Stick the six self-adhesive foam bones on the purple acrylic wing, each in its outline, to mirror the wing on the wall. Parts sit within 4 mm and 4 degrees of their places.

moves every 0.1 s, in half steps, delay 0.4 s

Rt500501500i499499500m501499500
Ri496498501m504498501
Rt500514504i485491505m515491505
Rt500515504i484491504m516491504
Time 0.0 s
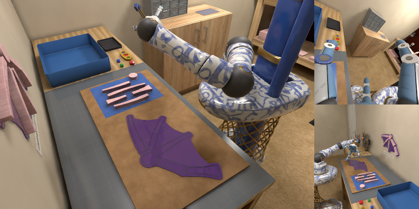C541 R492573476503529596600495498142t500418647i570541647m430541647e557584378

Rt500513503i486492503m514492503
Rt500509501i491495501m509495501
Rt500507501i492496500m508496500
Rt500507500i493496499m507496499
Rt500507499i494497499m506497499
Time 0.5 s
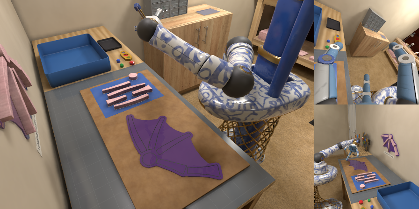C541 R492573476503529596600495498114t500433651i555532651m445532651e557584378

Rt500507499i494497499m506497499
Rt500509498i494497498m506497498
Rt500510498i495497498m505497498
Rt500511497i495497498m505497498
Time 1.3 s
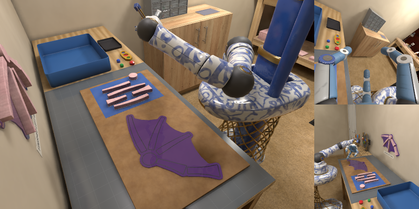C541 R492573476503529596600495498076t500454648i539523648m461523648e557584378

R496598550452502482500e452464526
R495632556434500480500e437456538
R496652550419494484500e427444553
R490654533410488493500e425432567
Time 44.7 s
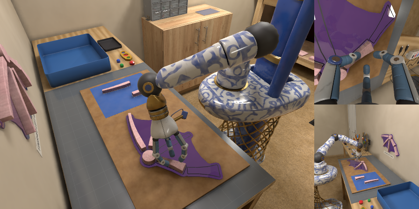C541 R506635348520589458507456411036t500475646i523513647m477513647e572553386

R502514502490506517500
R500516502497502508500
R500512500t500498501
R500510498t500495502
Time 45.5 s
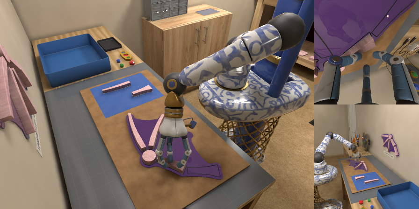C541 R506638346493583445514446417032t500480644i522513647m477513647e583549386

R500486496t500493503e504500500
R498470502500500500500t500494503
R495458509502500502500t500498501
R486454529507500509500t500502500
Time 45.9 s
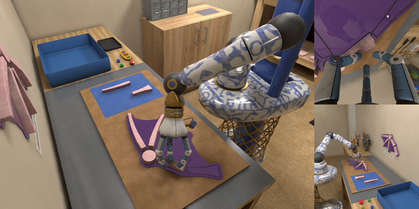C541 R506637346493583445514446417033t500478645i522512646m478513646e583549387

R475458551512500516500t500503499
R460470578517500522500e515488510
R449484600521500527500e510498501
R441494614522502531500e504504499
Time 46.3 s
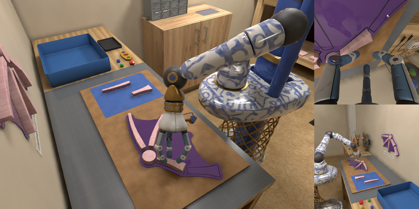C541 R504629349491584447515448416036t500473648i522513647m478513647e585546389

R441500618522502533500e500506496
R441502620522500533500e491508493
R439502619522500531500e479508491
R437500621521500525500e461508493
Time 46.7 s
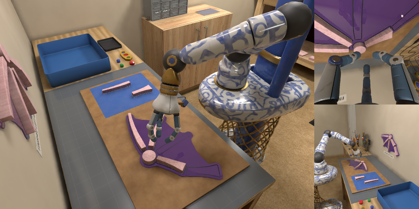C541 R494625369474587458523464410034t500475647i522513647m478513647e587544390

R437500619522498519500e444508497
R437502619523498513500e431508501
R439502619521498509500e421510506
R437500619520496500500e405510514
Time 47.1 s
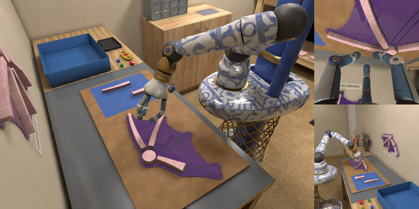C541 R480625395456585471529484406034t500475647i522513647m478513647e582545389

R437498619519494490500e392512527
R435500619519494480500e380518539
R433502619520494472500e372526553
R433510617518492466500e365540566
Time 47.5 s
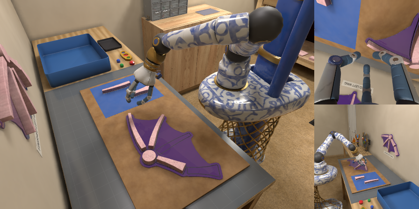C541 R467625421452586483533500406034t500475647i522513647m478513647e564547391

R437520615517492462500e365554580
R445532602515494462500e381562584
R454536581510494465500e401562584
R469530551505496472500
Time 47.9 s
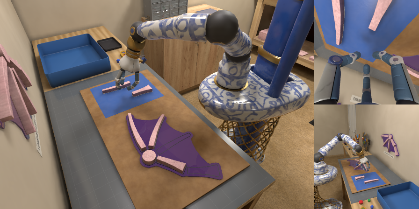C541 R453626446471595493539505408034t500475647i522513647m478513647e537552403

R485522526504498482500
R495510509
R498502502500500500500
hold
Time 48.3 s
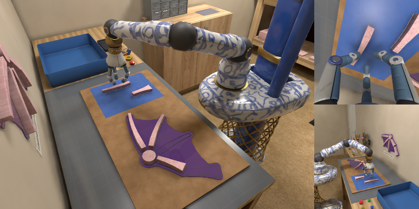C541 R445634464497600500544501410034t500475647i522513647m478513647e515565420

hold
R500500500500500500500
R500502500
R498510500500498500500
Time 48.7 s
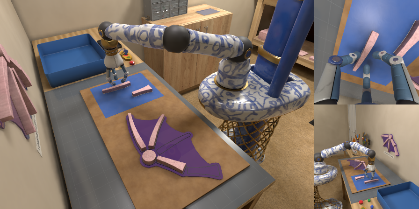C541 R444635465501600501544501410034t500475647i522513647m478513647e513567422

R496518500500496500500
R496526500
R498530500
R500524500
R502516500500500502500
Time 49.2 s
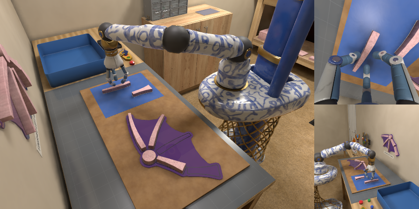C541 R444637465501600501545501411034t500475647i522513647m478513647e513568422

hold
R500502500
hold
hold
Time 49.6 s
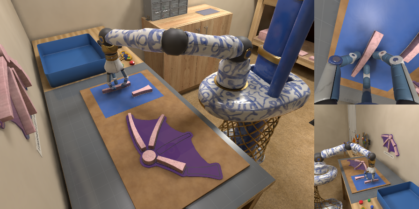C541 R444642465500600501546501411034t500475647i521513647m478513647e512569422

Rt500505501i497498501m503498501
Rt500505501
Rt500506499i497498500m503498500
Rt500504499i496497500m504497500
Ri496496499m504497499
Rt500505499m504497499
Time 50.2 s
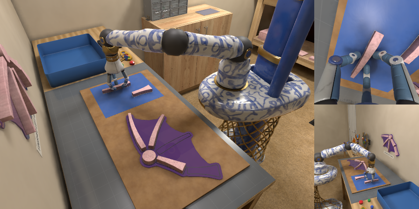C541 R444643465500600501546501411032t500477648i521512648m479512647e512569422

Rt500507498m505496498
Rt500509497m505495498
Rt500510496m505494498
Rt500511495m504492497
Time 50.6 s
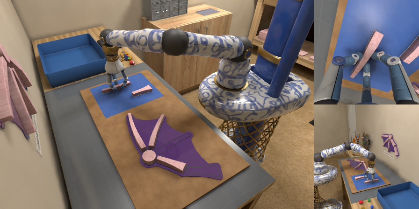C541 R444643465500600501546501411025t500480647i517511648m482511648e512569422

hold
hold
R500490500
R500480500e500498500
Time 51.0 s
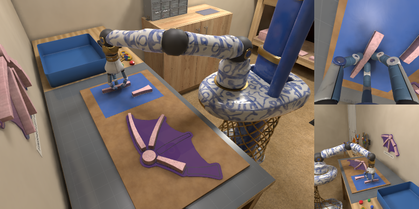C541 R444643465500600501546501411021t500482647i517512648m486510647e512569422

R500468500
R502460496500504500500
R512458485500514500500
R522466468500528498500
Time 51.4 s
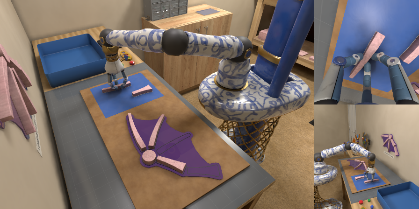C541 R443641465500600501546501411021t500483647i516512648m486510647e512569422

R537478446500550498500e535490448
R551490428500570500500e549496428
R561496415498582500500e561500419
R566498409498588498500e566504422
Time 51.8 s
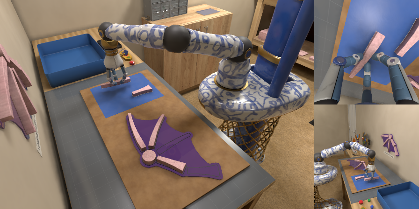C541 R445633463500600501539501408021t500483647i516512648m486510647e516565419

R566500407498590498500e572508424
R568502406500590498500e575512429
R568500408500590498500e579514433
R568500408498592498500e580518439
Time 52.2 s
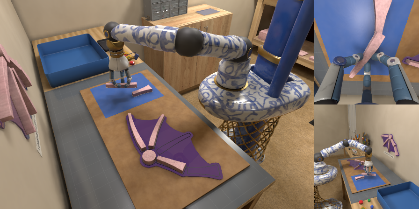C541 R456631447500600500487500401021t500483647i516512648m486510647e528564403

R566500407498592498500e583522446
R566500407500590498500e585524452
R566500405500590498500e586526458
R566500407498590498500e583526466
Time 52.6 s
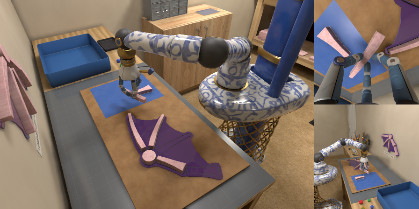C541 R470631427500600500428500430021t500483647i516512648m486510647e545567388

R566500407498590500500e584526472
R566500409500590500500e583526478
R568502410498590498500e579526484
R563506411498588498500e570528489
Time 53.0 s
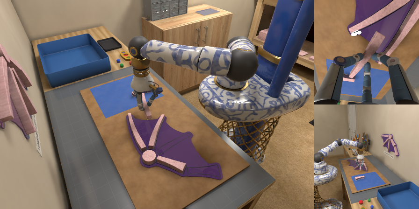C541 R485631407500600500400500490021t500483647i516512648m486510647e564573378

R556512422500578500500e562532492
R544518437500562500500
R527516461498540500500
R514514482498520500500
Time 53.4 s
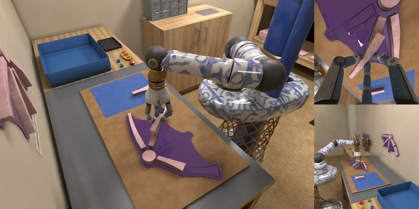C541 R499631387499600500416499554021t500483647i516512648m486510647e582579375

R505506493498508500500
hold
R500500500
R500500502
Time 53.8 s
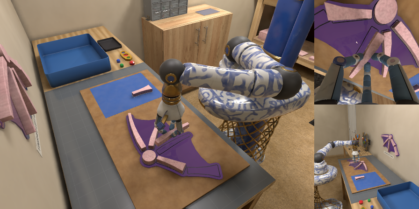C541 R507635376499600501443499582021t500483647i516512648m486510647e589583374

R500502500
R500510498500496500500
R501518494500494500500
R500526496500494500500
R500528498e500518498
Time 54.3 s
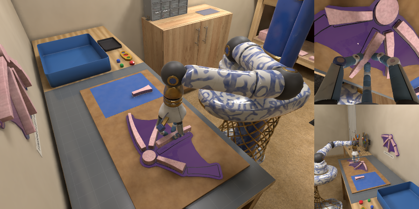C541 R507635375499600500444499583021t500483647i516512648m486510647e589583374

R500522500500500500500e500518498
R500516500e502514498
R500508502
hold
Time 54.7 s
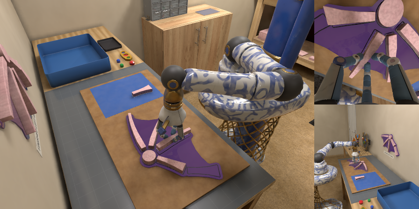C541 R507640374499600500441499581021t500483647i516512648m486510647e590586374

Rt500500499
hold
Rt500501500i500497500m502495499
Rt500502500i500499500m501499500
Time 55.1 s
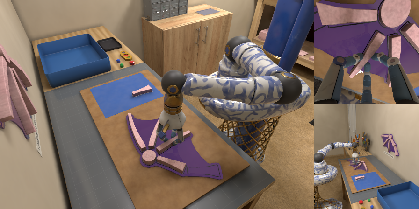C541 R508642374499600500441500581020t500483647i516512648m486510646e590587373

Rt500502500i500501500m499501500
Rt500501499i501502500m498502500
Rt500499499i502502500
Rt500498499i503501500m497501500
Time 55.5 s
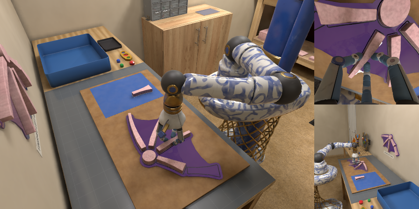C541 R507643374499600500442500581022t500480647i516512648m487510646e590587373

R500498500t500495500i506502500m494503500
R500488500496500503500t500495500i505500499m494502500
R502476502489500507500t500497500i503499499
R504472502481500510500m497500500
R502474500474500513500i500499500
